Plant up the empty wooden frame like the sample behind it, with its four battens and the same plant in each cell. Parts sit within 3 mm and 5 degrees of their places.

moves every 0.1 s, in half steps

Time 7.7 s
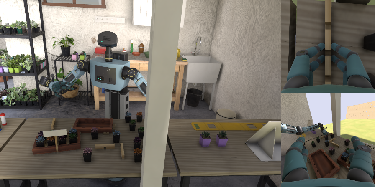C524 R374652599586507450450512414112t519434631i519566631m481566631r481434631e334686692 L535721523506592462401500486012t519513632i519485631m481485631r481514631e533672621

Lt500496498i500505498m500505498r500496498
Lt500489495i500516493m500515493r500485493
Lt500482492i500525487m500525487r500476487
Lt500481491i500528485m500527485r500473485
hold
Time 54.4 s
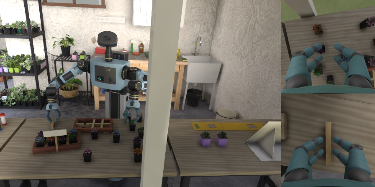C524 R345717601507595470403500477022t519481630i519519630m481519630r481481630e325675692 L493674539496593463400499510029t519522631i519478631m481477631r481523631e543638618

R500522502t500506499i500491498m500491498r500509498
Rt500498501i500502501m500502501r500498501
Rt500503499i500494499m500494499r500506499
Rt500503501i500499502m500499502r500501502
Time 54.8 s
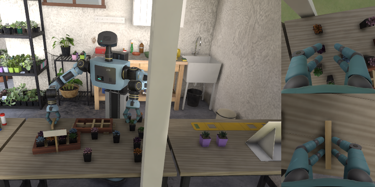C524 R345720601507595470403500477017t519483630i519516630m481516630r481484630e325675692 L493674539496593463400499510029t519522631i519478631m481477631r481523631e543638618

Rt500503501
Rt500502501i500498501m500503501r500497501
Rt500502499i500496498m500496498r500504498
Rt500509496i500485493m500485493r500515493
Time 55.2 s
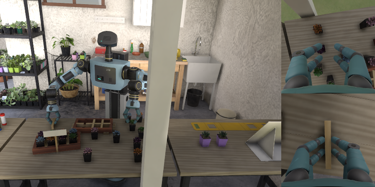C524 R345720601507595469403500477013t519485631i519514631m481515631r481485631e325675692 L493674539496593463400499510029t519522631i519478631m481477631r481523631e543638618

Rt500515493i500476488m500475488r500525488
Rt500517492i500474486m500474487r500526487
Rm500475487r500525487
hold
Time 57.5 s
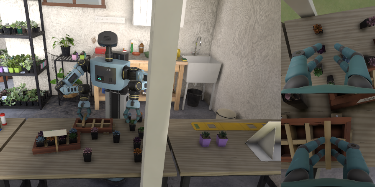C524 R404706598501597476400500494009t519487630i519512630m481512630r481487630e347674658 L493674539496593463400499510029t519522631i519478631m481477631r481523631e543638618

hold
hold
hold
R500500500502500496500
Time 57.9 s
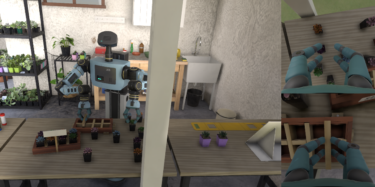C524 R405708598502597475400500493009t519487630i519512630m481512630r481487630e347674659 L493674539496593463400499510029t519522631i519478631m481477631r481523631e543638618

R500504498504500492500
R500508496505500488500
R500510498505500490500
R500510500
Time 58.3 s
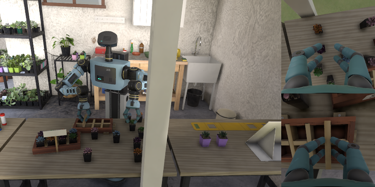C524 R405709597508597478400506494009t519487630i519512630m481512630r481487630e346675659 L493674539496593463400499510029t519522631i519478631m481477631r481523631e543638618

R500510500
R500510500
R500508500
R500506500498500500500
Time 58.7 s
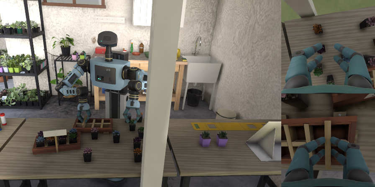C524 R405711597508597479400507494009t519487630i519512630m481512630r481487630e347675660 L493674539496593463400499510029t519522631i519478631m481477631r481523631e543638618

R500506502496500498500
R500508504492500498500
R500510504492500498500
R500512504492500498500
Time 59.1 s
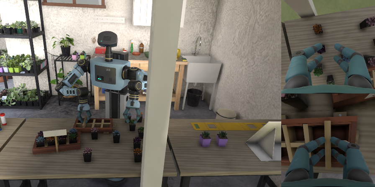C524 R405712597508596475400507494009t519487630i519512630m481512630r481487630e346676661 L493674539496593463400499510029t519522631i519478631m481477631r481523631e543638618

R498512504494500498500
R498514504494500500500
R500512504
R500514504498500500500
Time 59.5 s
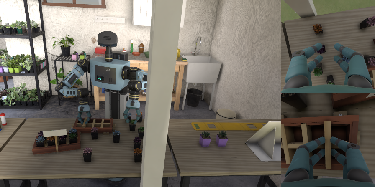C524 R405714597508596472400507494009t519487630i519512630m481512630r481487630e345677663 L493674539496593463400499510029t519522631i519478631m481477631r481523631e543638618

R498514502
R498514502
R500512502
R500512502
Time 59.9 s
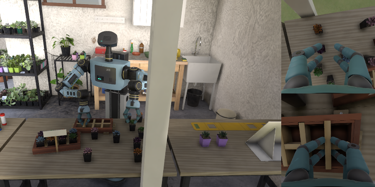C524 R405717597508596472400507494009t519487630i519512630m481512630r481487630e345678663 L493674539496593463400499510029t519522631i519478631m481477631r481523631e543638618

R500510502
R498508502
hold
hold
hold
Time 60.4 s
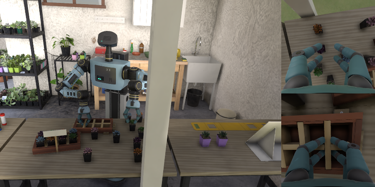C524 R405718597508595471400507493009t519487630i519512630m481512630r481487630e345678664 L493674539496593463400499510029t519522631i519478631m481477631r481523631e543638618

hold
R498500502500500500500
hold
hold
hold
Ri500475485m500477488
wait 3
Rt500511495i500482491m500483492r500517492
Rt500503499i500495498m500495498r500505498
R500502502t500499500i500501500m500501500r500499500
Rt500497500i500503500m500503500r500497500
Rt500496500i500504500m500505500r500496500
hold
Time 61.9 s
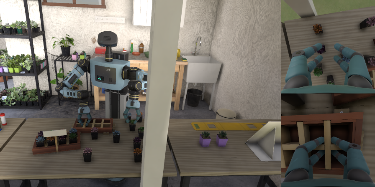C524 R405718597508595472400507494015t519483630i519515630m481516630r481484630e345678664 L493674539496593463400499510029t519522631i519478631m481477631r481523631e543638618

hold
Rt500498500i500504500m500503500r500497500
Rt500498501i500504501m500503501
R498498502t500498501i500504501r500497501
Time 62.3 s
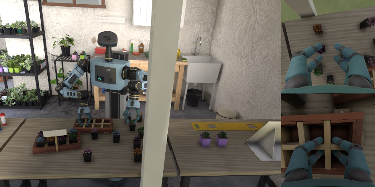C524 R405718597508596472400507493023t519480630i519519630m481520630r481481630e345678664 L493674539496593463400499510029t519522631i519478631m481477631r481523631e543638618

R498494502t500498501i500503501m500502501 L500502502t500503500i500497500m500498500r500502500
R498480502 L504512504
R494460502 L510524503502496500500t500504500i500495500m500496500r500504500
R476432505500502500500 L514534503502494500500
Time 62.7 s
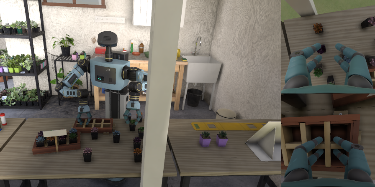C524 R405716597508595471400507493026t519479631i519521631m481521631r481479631e345677663 L494676539496593463400499509034t519525631i519475631m481475631r481525631e543638619

R449414511500506500500 L516540503502492500500t500504500i500496500m500495500r500505500
R411418517500512502500 L516542505502492500500
R379432521498518502500t500499500i500501500m500501500r500499500 L514542505502492500500t500505500i500495500m500495500r500505500
R359448525498522504500e430472560 L516540505502490500500
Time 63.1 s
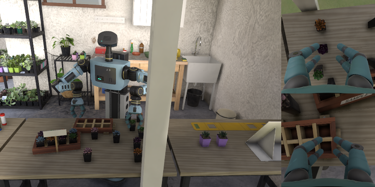C524 R390701599506595470400506501027t519478631i519521631m481521631r481479631e336672666 L497684539498594465400499504044t519530631i519470631m481470631r481530631e544639620

R351454527498526504500e432472570 L516542505502490500500t500505500i500495500m500495500r500505500
R349456527498528504500e438470572 L516542505504490500500
R349454527498532506500 L516542503504492500500t500505500i500495500m500495500r500505500
R349454527498534506500 L518542503504492500500
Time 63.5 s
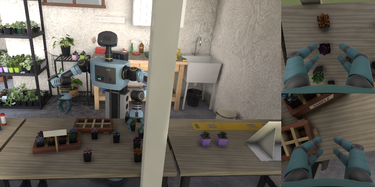C524 R364693603499595468402504517028t519478631i519522631m481522631r481478631e325667679 L500691539500594467400499498054t519535631i519465631m481465631r481535631e545640621

R351454527496534506500 L518540503502492500500t500504500i500495500m500495500r500504500
R351456527496534506500 L516538505502492498500r500503500
R351456527496534506500i500501500m500501500r500499500 L512532505
R351456527498532506500 L508522504m500499500
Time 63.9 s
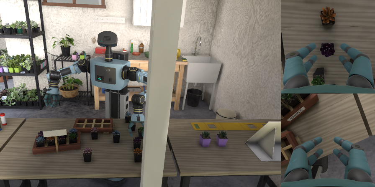C524 R342687607491594468406502534028t519478631i519522631m481522631r481478631e317660691 L503697540501595468400500495060t519538631i519462631m481462631r481538631e545641621

R351454527498532506500
R353454527498530506500
R355454525496528504500t500499500
R365458524496524504500
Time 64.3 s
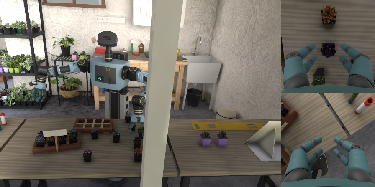C524 R314678611482593469414501552029t519477631i519523631m481523631r481477631e314653700 L503699540502595468400500494061t519538631i519461631m481462631r481538631e545641621

R379464521498518504500
R407472518498512504500
R435480512500508504500
R466488506
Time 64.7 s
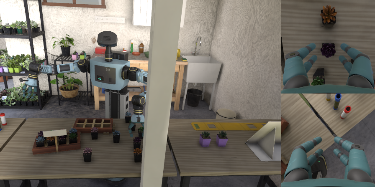C524 R299674614479593470418500558030t519477631i519523631m481523631r481477631e313649703 L503699540502595468400500494061t519538631i519461631m481462631r481538631e545641621

R486494505500502502500
R498498502
hold
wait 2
L500500502
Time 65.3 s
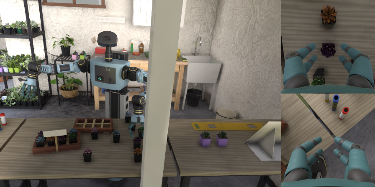C524 R297673614478593470419499558030t519477631i519523631m481523631r481477631e313649702 L503699540502595468400500494061t519538631i519461631m481462631r481538631e545641621

L500514502
L500532502t500499500i500501500m500501500r500499500
L500552502t500495500i500507500m500506500r500493500
L502564502t500497500i500503500m500503500r500497500
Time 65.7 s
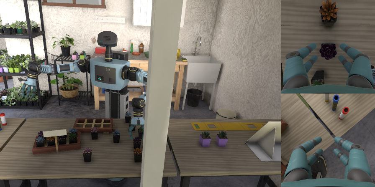C524 R297673614478593470419499558030t519477631i519523631m481523631r481477631e313649702 L503705540502595468400500494055t519536631i519464631m481464631r481535631e545642621

L500562502t500496500i500506500m500505500r500494500
L500552502t500500501i500500501m500500499r500501500
L500532502i500499500m500500499r500501500
Lt500501500m500499500
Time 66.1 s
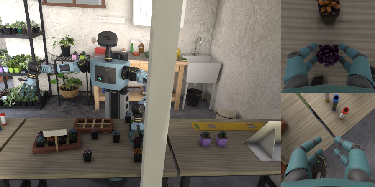C524 R297673614478593470419499558030t519477631i519523631m481523631r481477631e313649702 L503713540502595468400500494053t519535631i519465631m481465631r481534631e544645620

Li500499500
Lt500495500i500505500m500505501r500495500
Lt500495500m500505500
Lt500495500i500505500m500505500r500495500
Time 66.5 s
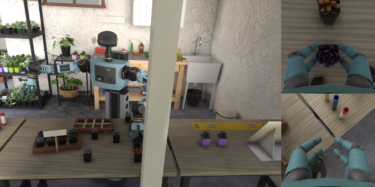C524 R297673614478593470419499558030t519477631i519523631m481523631r481477631e313649702 L503713540502595468400500494048t519532631i519468631m481468631r481532631e544645620

Lt500495500i500505500m500505500r500495500
Lt500495500i500505500m500505500r500495500
Lt500498500i500503500m500503500r500497500
Lt500495499i500509498m500509498r500492498
Lt500491497i500515496m500515496r500486496
Lt500490497i500517496m500516496r500484496
Li500516496
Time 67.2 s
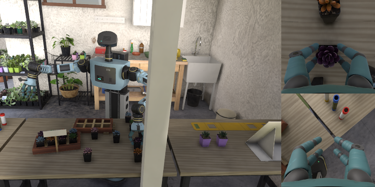C524 R297673614478593470419499558030t519477631i519523631m481523631r481477631e313649702 L503713540502595468400500494041t519528631i519471631m481471631r481529631e544645620

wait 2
L500480502
L500456502
L500420502
L496394506
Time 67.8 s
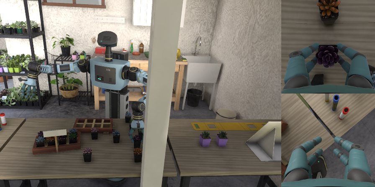C524 R297673614478593470419499558030t519477631i519523631m481523631r481477631e313649702 L503709540502595468400500494041t519528631i519471631m481471631r481529631e545643621

L475382520
L450388537
L415420559500498500500
L390456577
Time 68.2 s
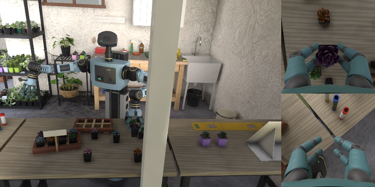C524 R297673614478593470419499558030t519477631i519523631m481523631r481477631e313649702 L496689545502595468400500494041t519528631i519471631m481471631r481529631e545640621

L375486588e474502470
L369498592e468502462
L369502592
L369504594502500502500
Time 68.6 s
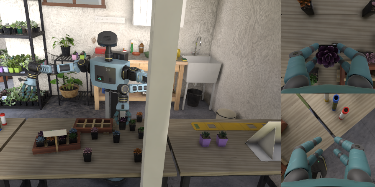C524 R297673614478593470419499558030t519477631i519523631m481523631r481477631e313649702 L475688559502594467400500493041t519528631i519471631m481471631r481529631e540641615

L369510592
L369518592
L371528592
L373532590
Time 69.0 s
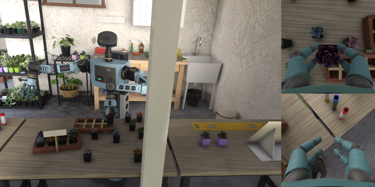C524 R297673614478593470419499558030t519477631i519523631m481523631r481477631e313649702 L453690575502595468400500493041t519528631i519471631m481471631r481529631e527644605

L383532585
L394530576
L420524561
L444516541
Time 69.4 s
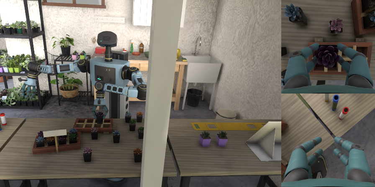C524 R297673614478593470419499558030t519477631i519523631m481523631r481477631e313649702 L434696588502595468400500493041t519528631i519471631m481471631r481529631e509649598

L469508524
hold
hold
hold
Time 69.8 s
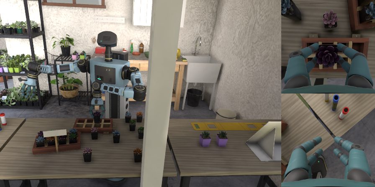C524 R297673614478593470419500558030t519477631i519523631m481523631r481477631e313649702 L430697591502595468400500493041t519528631i519471631m481471631r481529631e504650597

L504498502500498500500
hold
L502508502
L502524502
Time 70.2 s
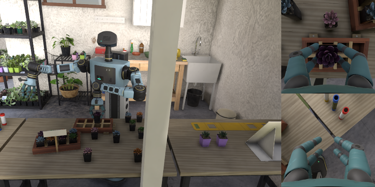C524 R297673614478593470419500558030t519477631i519523631m481523631r481477631e313649702 L430697591502595468400500492041t519528631i519471631m481471631r481529631e504650597

L502542502
L502554502
L502554502
L502546502
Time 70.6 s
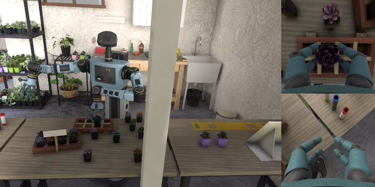C524 R297673614478593470419500558030t519477631i519523631m481523631r481477631e313649702 L430706591502595468400500492041t519528631i519471631m481471631r481529631e504654598

L502534502
L502526500
L502518502
hold
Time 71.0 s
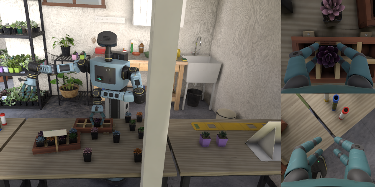C524 R297673614478593470419500558030t519477631i519523631m481523631r481477631e313649702 L430711591502595468400500492041t519528631i519471631m481471631r481529631e504656599

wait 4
Lt500496499i500508498m500508498r500493498
Lt500501500i500501500m500501500r500501500
Lt500502500i500498500m500498500r500502500
Lt500504500i500496500m500496500r500504500
Lt500507500i500493500m500492500r500507500
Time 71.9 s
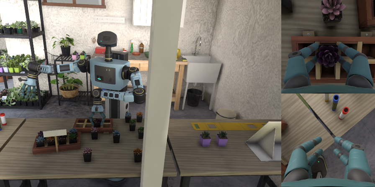C524 R297673614478593470419500558030t519477631i519523631m481523631r481477631e313649702 L430711591502595468400500492048t519532631i519468631m481468631r481532631e505656599

hold
Lm500495500
Lm500498500r500502500
hold
L502498500
L502488500
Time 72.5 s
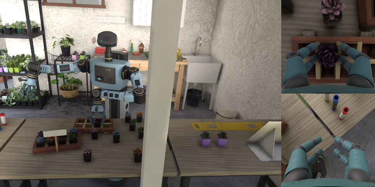C524 R297673614478593470419500558030t519477631i519523631m481523631r481477631e313649702 L430711591502595468400500492058t519537631i519463631m481463631r481537631e504656599

L502472500
L506444498
L513414491
L534408468500498500500
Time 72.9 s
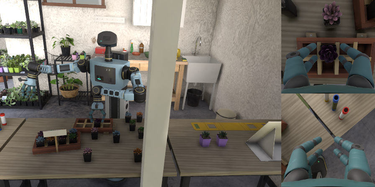C524 R297673614478593470419500558030t519477631i519523631m481523631r481477631e313649702 L430703590502595468400499492058t519537631i519463631m481463631r481537631e505653598

L562428438500496500500
L589458408500494498500
L606482393500492500500e586474529
L609492387498492500500e584474533
